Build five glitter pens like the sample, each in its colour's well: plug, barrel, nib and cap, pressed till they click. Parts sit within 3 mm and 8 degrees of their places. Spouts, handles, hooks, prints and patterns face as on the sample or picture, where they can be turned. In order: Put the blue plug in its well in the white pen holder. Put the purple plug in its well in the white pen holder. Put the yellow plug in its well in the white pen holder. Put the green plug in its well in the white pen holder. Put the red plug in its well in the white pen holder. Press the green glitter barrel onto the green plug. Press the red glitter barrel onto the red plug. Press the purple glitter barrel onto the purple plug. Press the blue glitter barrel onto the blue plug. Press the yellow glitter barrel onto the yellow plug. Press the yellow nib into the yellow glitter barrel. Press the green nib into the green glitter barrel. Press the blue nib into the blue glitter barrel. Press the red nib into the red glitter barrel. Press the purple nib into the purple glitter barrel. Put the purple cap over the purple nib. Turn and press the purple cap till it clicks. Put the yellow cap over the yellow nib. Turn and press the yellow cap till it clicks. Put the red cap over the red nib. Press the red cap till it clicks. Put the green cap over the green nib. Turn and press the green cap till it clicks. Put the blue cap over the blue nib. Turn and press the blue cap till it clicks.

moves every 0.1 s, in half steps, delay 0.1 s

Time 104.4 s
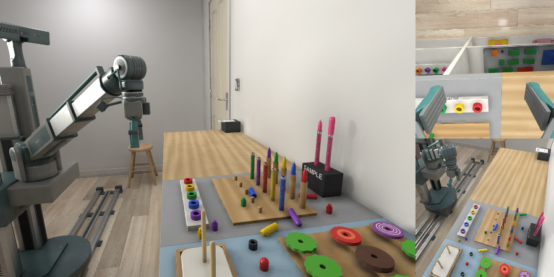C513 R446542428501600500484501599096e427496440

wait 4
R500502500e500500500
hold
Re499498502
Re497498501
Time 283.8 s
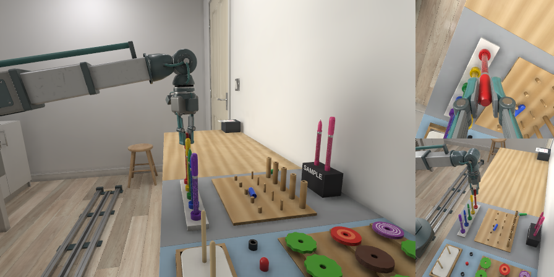C513 R485539427500600500578500563015e461486420

R500500500500482500500
R500500500500462500500
R500500500500448500500
R500500500500446500500
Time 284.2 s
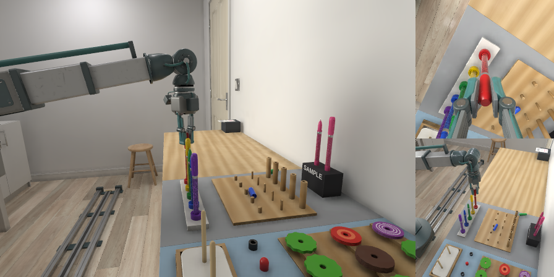C513 R485539427500600500567500574015e461486420

R500506500500460500500
R500512500
R500512500
R500508500500498500512
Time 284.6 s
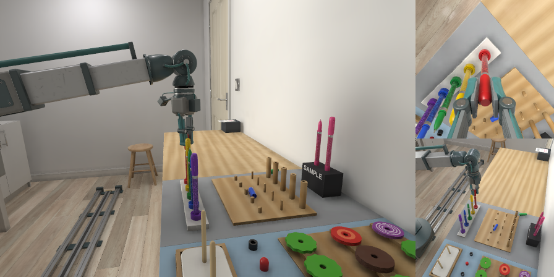C513 R485540427500600500553500585015e461487420

hold
R500502500
hold
R500498500
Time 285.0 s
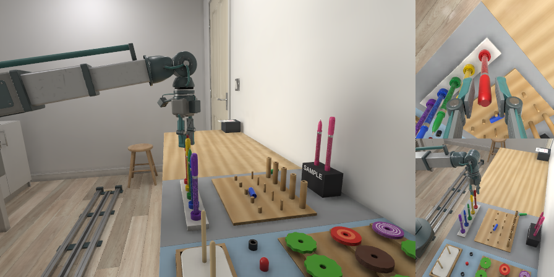C513 R485541427501600500553500585027e461488420

R500484500
R500466500
R503434502500502500500
R515416506502508501500
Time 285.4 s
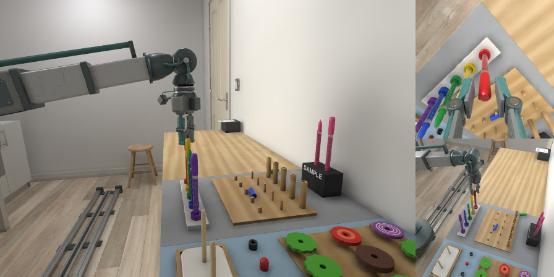C513 R485536427501600500553500585027e461484420

R549442518503528499500
R590488532505552496500
R619532541506574494500
R631552545509588491500
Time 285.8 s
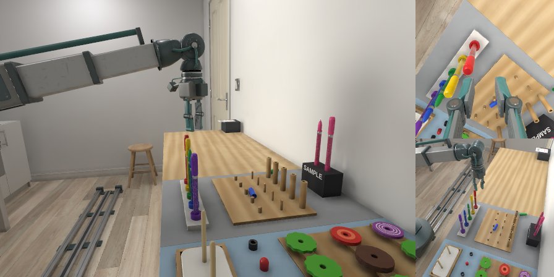C513 R496530431502600502571497570027e472479423

R629558544511598492500
R627560543514604492500
R627564543517610494500
R627564543519612495500
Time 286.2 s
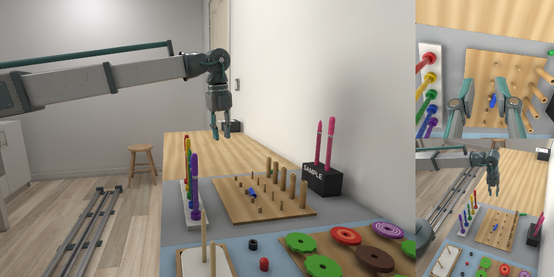C513 R518540439509599505598491519027e489487428

R625564542521612495500
R624566544523610496500
R624568544524606497500
R623570543524602497500
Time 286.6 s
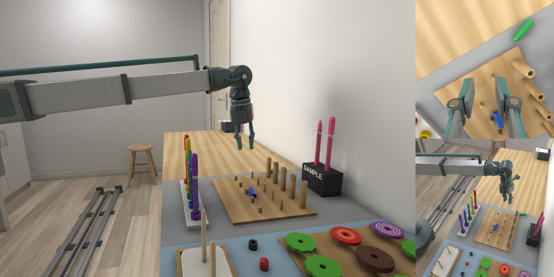C513 R539551446515598510590491457027e506497433

R617572540523592499500
R608570537521578500500
R582560529516558500500
R556546519512538500500
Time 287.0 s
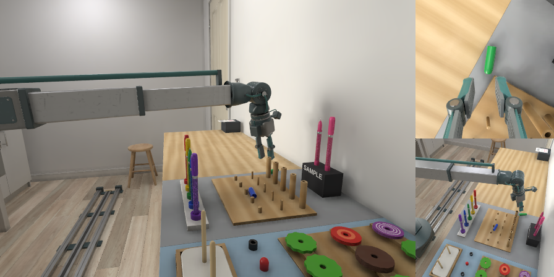C513 R557563452521597513559498420027e521508438

R526528510505520498500
hold
R503504499500502500500
hold
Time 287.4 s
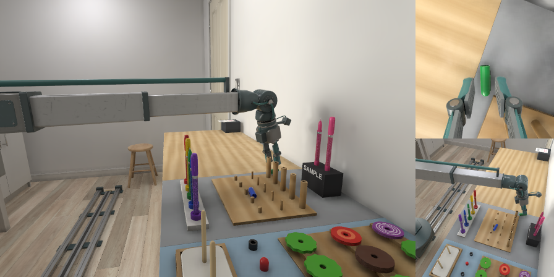C513 R561566454522597514552500415027e524511439

hold
hold
R500512500500502500500
R500524500
R500534500
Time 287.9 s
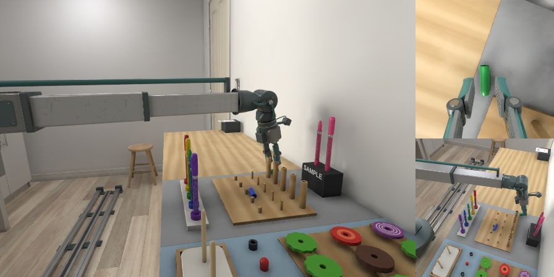C513 R561567453522597514552500414027e524513439

R500536500
R500530500
R500520500
R500512500
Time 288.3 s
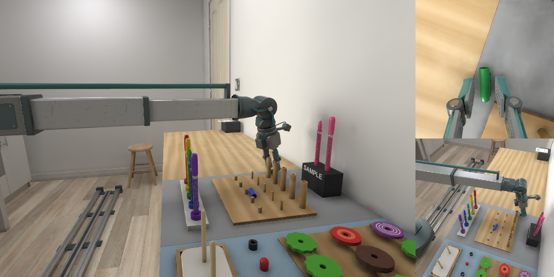C513 R561573453522597513551500414027e524517439

R500506500500500500473
hold
hold
hold
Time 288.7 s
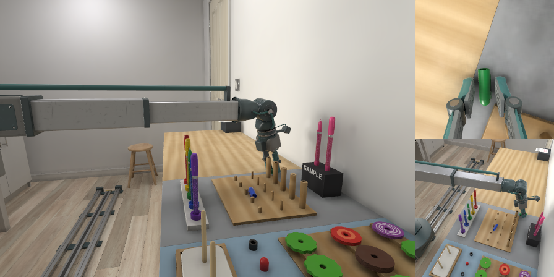C513 R561574453522597513551500414021e524518439

hold
hold
R500500500
R500488500
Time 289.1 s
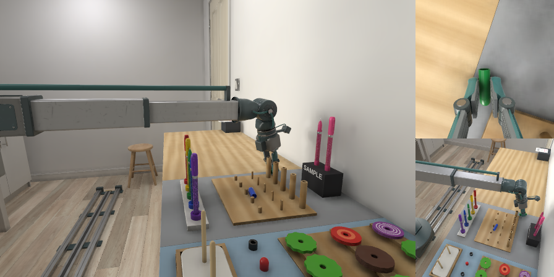C513 R561574453522597513551500414014e524518439

R497470498
R489438491
R476410485
R458392472
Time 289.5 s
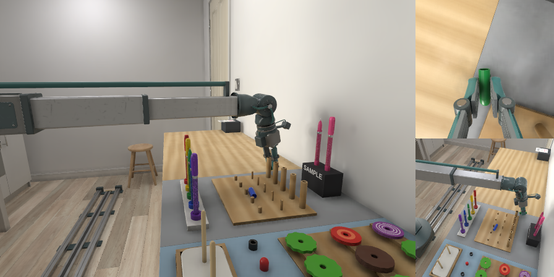C513 R559566452522597513551500414014e523511438

R438388459
R420396447
R407408437497496498500
R400426433481478485500
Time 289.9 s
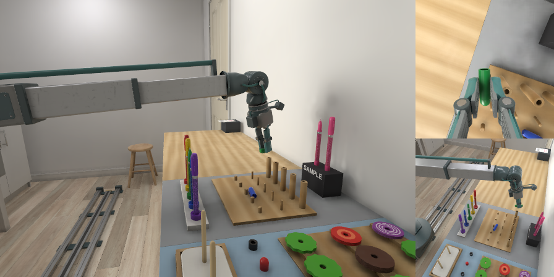C513 R547548445522597513552500414014e511495430

R399438430462458470500
R401450431441438458500
R407456433428428453500
R411464434417420456500
